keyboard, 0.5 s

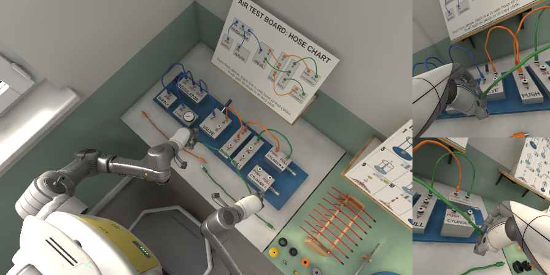R 95 1193 126, 11 97 21, 92 -18 34, 0, tips 19 45 122, 18 69 123, 7 49 67, -11 46 60. L -135 1187 369, 28 95 10, -37 20 -91, 0, tips 18 -43 122, 18 -67 123, 7 -49 67, -11 -47 60. Base. Camera 2036, -7 95 31, 100 7 0

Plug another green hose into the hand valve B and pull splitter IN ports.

R> d1 r9 w54 i12 e8 j5 L> d31 r7 w30 k6 q7 l15 thumb 0 -4 -2 index 1 4 -2
